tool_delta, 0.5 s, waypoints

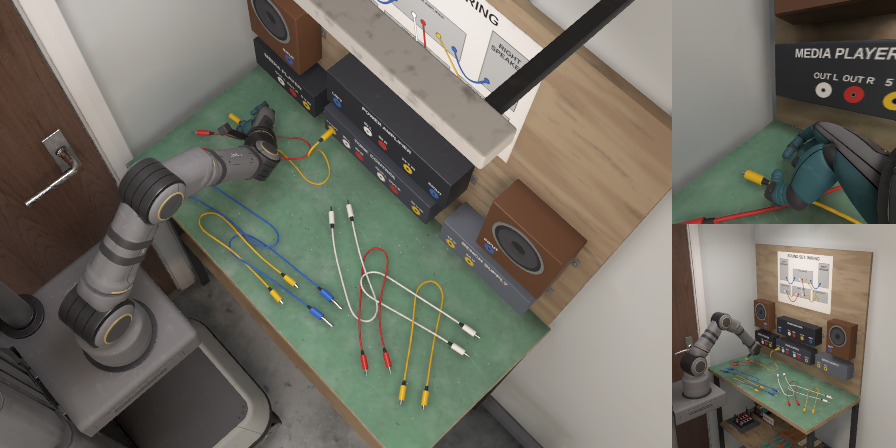R -195 1550 896, -54 73 42, 61 0 79, 9, tips 14 24 91, 14 55 92, 6 37 62. Base. Camera 1593, 0 92 39, 100 0 0

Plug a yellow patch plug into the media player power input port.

R485501547506499495501t500499500i500500500m500500500 B500500500
